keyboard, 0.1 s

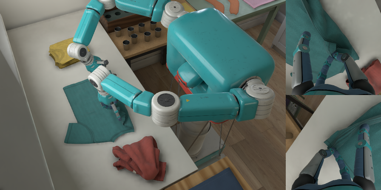R -195 984 912, 42 88 22, -78 48 -40, 0, tips 0 -2 124, 83 0 119, 0 6 124, -76 0 122. L -129 948 673, 13 99 7, 88 -15 46, 0, tips 0 6 124, 75 0 122, 0 -7 123, -75 0 121. Base. Camera 1799, 1 79 61, 100 -1 0

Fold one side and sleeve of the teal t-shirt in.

R> a2 f1 s1 l1 L> a3 f6 s1
